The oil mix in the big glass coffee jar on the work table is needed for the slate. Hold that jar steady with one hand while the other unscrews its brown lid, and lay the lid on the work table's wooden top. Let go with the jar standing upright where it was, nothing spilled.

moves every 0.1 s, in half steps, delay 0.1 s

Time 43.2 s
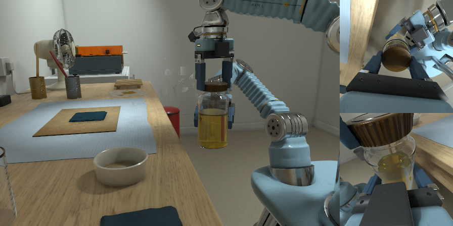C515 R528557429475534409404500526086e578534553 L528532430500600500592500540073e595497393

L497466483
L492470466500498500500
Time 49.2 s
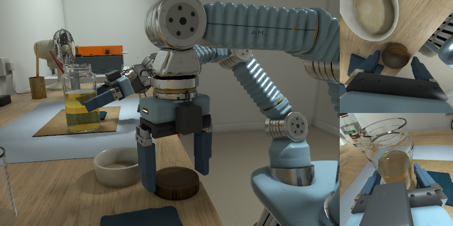C515 R439539423416534458455500589094e556509489 L500552343500600500587500550087e575508367

R563486531 L555444519
R574482537 L572444526
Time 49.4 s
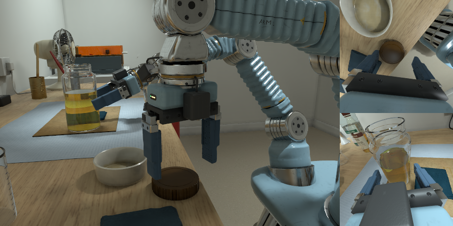C515 R444538425416534458455500589094e560506490 L504547344500600500587500550092e578506367

R580476540 L572450526
R578476538 L559460520
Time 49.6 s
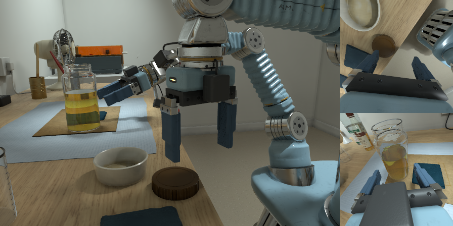C515 R452536429416534458455500589094e568502493 L511542347499600500587500550092e585503367

R565478531 L535476511
R553480522
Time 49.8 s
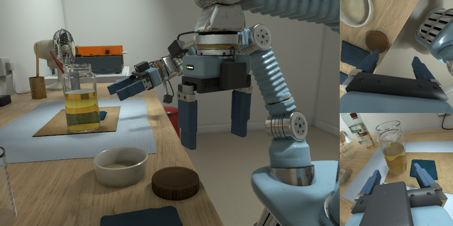C515 R459533433416534458455500589094e575500497 L517539349500600500587500550092e592500366

R530488514
hold
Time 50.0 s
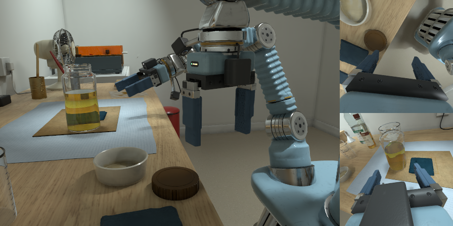C515 R464532435416534458455500589094e580498500 L517538349500600500587500550092e593500366

R504498501
hold
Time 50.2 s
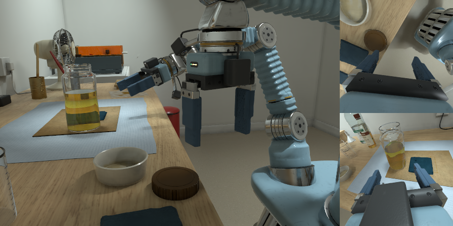C515 R464532435416534458455500589094e581498501 L517538349500600500587500550092e593500366

hold
hold
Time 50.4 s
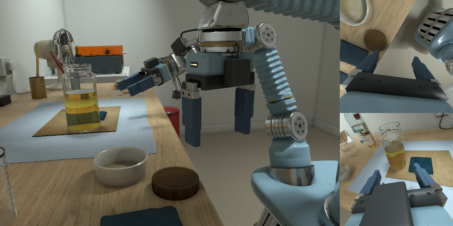C515 R465532435416534458455500589094e581498501 L517538349500600500587500550092e593500366

hold
hold
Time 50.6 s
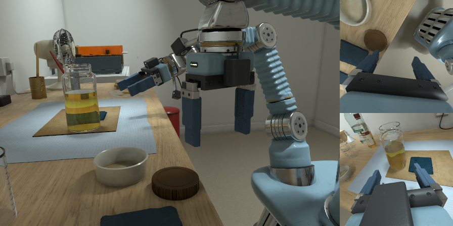C515 R465532435416534458455500589094e581498501 L517538349500600500587500550092e593500366

hold
hold
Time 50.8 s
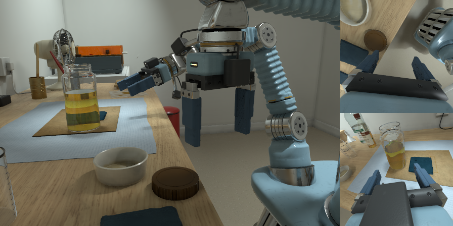C515 R465532435416534458455500589094e581498501 L517538349500600500587500550092e593500366

hold
hold
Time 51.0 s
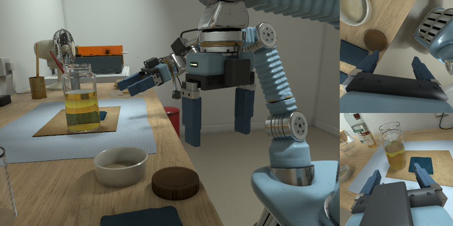C515 R465532435416534458455500589094e581498501 L517538349500600500587500550092e593500366

done
